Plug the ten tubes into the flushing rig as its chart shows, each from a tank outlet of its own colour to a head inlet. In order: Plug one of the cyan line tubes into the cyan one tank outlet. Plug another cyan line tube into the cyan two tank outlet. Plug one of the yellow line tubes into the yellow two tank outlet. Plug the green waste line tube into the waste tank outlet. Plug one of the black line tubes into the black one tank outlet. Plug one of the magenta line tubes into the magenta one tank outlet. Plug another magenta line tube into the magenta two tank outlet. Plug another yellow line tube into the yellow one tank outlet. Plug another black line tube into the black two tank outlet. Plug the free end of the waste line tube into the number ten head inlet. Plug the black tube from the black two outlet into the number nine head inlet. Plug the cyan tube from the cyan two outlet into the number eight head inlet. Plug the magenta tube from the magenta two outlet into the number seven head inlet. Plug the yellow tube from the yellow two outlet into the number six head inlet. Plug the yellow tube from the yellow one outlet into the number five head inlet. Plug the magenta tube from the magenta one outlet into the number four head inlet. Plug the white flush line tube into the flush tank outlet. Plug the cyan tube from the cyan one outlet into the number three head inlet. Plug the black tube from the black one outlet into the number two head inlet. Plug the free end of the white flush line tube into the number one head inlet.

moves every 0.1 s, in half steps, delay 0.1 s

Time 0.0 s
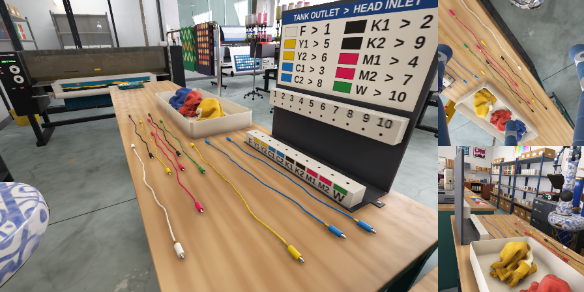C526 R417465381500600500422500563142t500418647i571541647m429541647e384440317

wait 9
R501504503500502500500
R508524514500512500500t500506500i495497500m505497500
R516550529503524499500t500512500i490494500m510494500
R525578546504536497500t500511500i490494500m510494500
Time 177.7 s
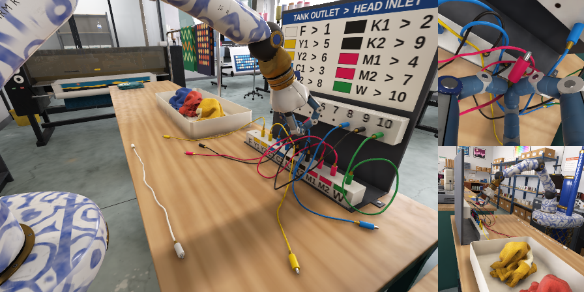C526 R558554382549586515542492410001t500487632i510505632m499501633e458470341

R553522528516520500500
R538516520
R519508510
Rt500506497i494497496m507495494
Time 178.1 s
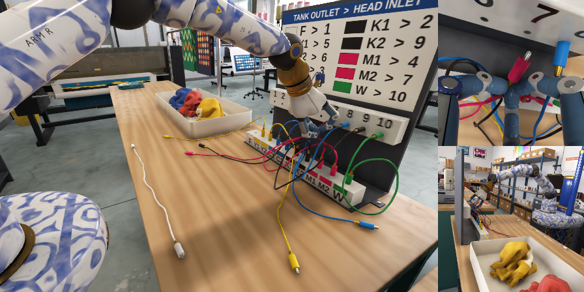C526 R569558387550585517524506403001t500487633i510505632m499501632e466482344

Rt500505497i495497497m506496495
hold
R500498504
R503498510502500500500
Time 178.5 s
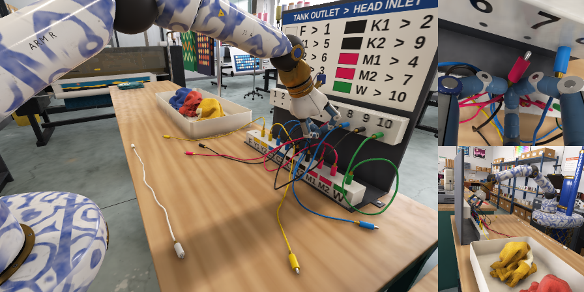C526 R570559388550584518524506403001t500487633i510505632m499501633e467482344

R507500513
R509500509
R510498505
R510498503
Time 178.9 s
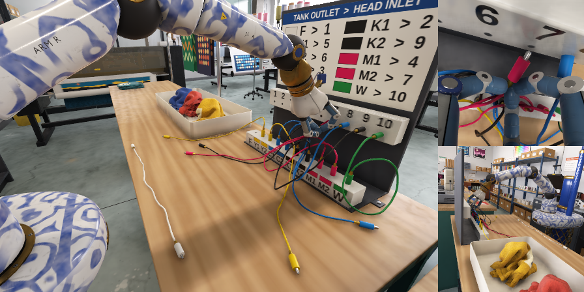C526 R571558390550584518524507403001t500487633i510505632m499501633e468485345

R508498501500500498500
R504494498503498492500
R500488496507498487500m507495494
R501484494510498483500t500506496i494496495
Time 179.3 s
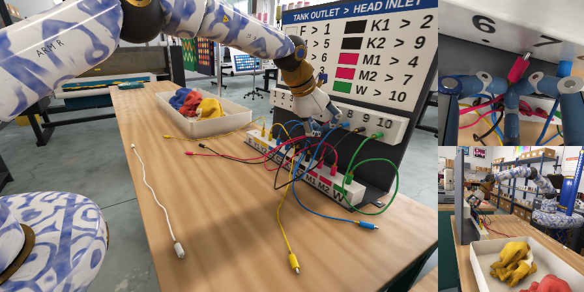C526 R572558391552583519525507403001t500487633i510506632m499501633e468485345

R501482492510498481500t500507496i493496495m508494493
R503482492510498481500
R505484494510500483500
R504486496510500483500
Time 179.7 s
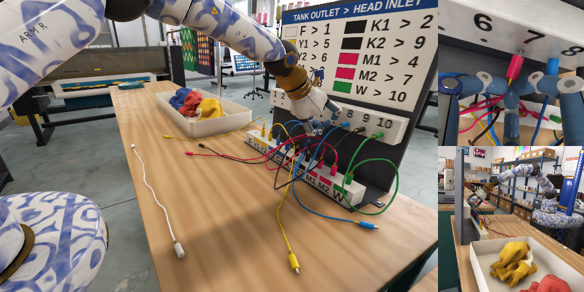C526 R572555389562575526527510404001t500487633i510505631m499501633e464477342

R504488496507498487500
hold
R506496499500500498500m508494493
R504498502
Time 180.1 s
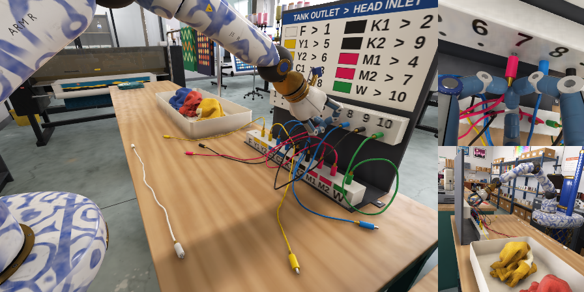C526 R573553388567568530529512405001t500487633i510505631m500502632e464474340

hold
hold
R508498503
R511498505
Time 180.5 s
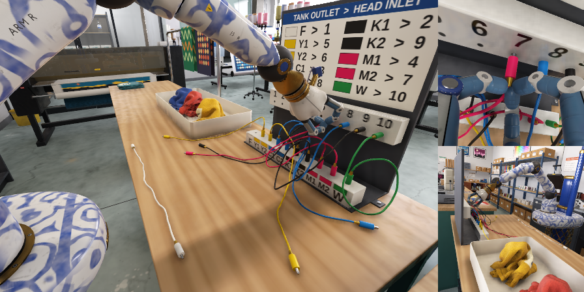C526 R573553388567568529529512405001t500487633i510505631m500502632e463474340

R513498507
R515498510
R519498510
R519502508
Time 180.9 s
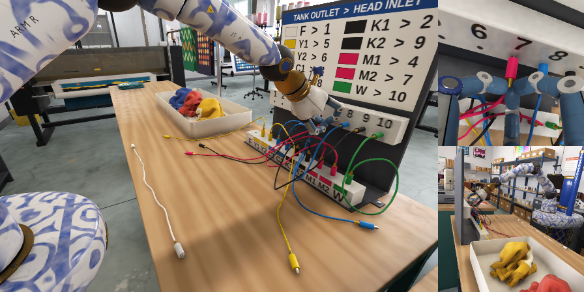C526 R574553389567568529529512405001t500487633i510505631m499502632e464475340

hold
hold
R506498501
R498496498t500503498i496498498m502497497
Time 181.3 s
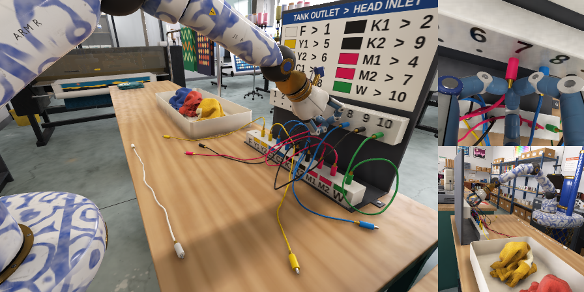C526 R574553389567568529529512405001t500487632i510505631m499502632e465476341

R492496495t500497499i503502500m492503500
R485490490t500494500i507504501m485507500
R471478487t500494500i507504501m484508501
R460468482500502504500
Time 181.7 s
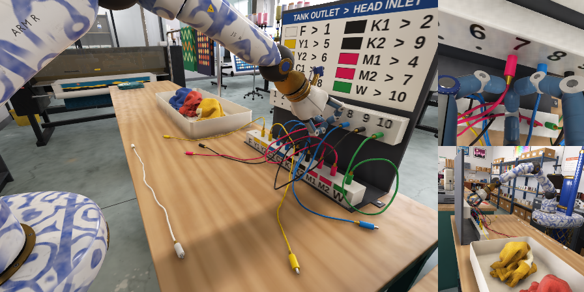C526 R573552388568568529529512405010t500484632i512507631m493505631e463474340

R442468463500514518500
R426474442500526534500m499500500
R419486429501536548500
R420500423502542559500t500501500
